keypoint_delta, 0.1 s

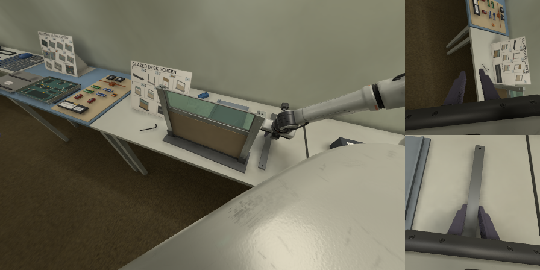R 363 562 467, 23 87 45, 89 0 -45, 29. L -447 224 162, -7 75 65, 27 -62 74, 34. Base. Head -28 50. Camera 583, 0 77 64, 100 0 0

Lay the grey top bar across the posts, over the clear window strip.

R499478500526500487474500513 L500500500 B500500500
